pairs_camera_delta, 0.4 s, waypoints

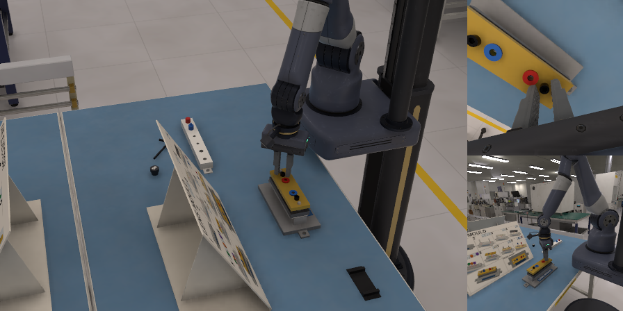R 127 38 1713, -1 81 58, -95 -20 26, 19. Base. Camera 1910, 1 -81 -58

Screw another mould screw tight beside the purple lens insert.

position x=+0 y=+0 z=+0 rotation rx=+0.2 ry=-13.9 rz=-9.9 | base forward=+0 left=+0 turn_left=+0.0
